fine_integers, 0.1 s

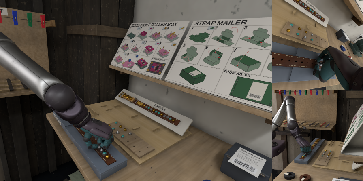R 464 -204 28, 0 0 -100, 90 -44 0, 3, tips 18 33 107, 18 57 108, 7 45 64, -10 43 57, -21 42 52. Base. Camera 207 -605 402, 69 66 -30, 71 -70 8
46431,-20380,2832,26589,16666,7,268,1839,3327,10672,1838,5695,10837,665,4495,6395,-972,4265,5728,-2132,4162,5189,0,0,0

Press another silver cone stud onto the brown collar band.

46116,-20230,1448,26614,16715,-53,0,2035,5621,9180,2339,3486,9240,666,4496,6410,-992,4295,5669,-2094,4163,5209,1,-7,1
